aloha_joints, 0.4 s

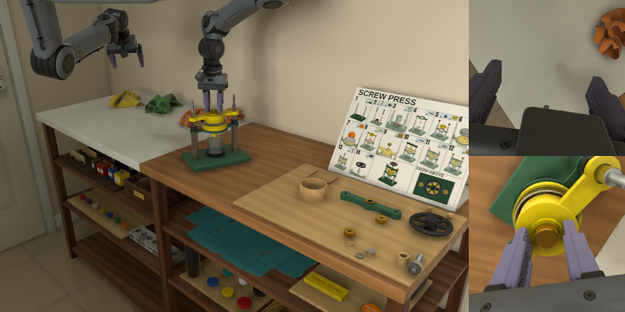R joints 65 10 -99 64 -67 -16 143, 485 -51 198, 0 0 -100, 0 100 0, 36. L joints 12 9 -2 94 3 -73 18, 608 324 320, 54 16 -83, 31 -95 2, 94. Torso joints 781. Base. Camera -896 -480 648, 89 23 -40, 24 -97 -2
[0.208, 0.166, -0.040, 1.645, 0.056, -1.281, 0.322, 1.00, 1.137, 0.167, -1.733, 1.112, -1.169, -0.279, 2.494, 0.38, 0.781, 0.000, 0.000, 0.000]

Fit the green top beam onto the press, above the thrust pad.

[0.208, 0.165, -0.040, 1.646, 0.056, -1.281, 0.322, 1.00, 1.162, 0.278, -1.696, 1.292, -1.231, -0.310, 2.557, 0.38, 0.781, 0.000, 0.000, 0.000]
